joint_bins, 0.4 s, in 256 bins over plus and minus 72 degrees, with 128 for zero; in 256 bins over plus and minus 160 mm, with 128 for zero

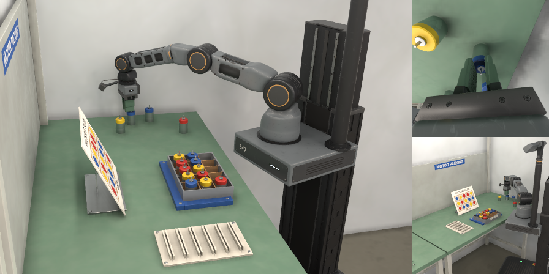R joints 59 70 36 -1 74 -51, 388 -547 74, -1 0 -100, -14 -99 0, 18. Torso joints 487. Base. Camera 1177 1202 770, -51 -76 -40, -84 54 3

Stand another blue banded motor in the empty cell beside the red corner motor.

128 128 128 128 128 128 1 128 128 128 128
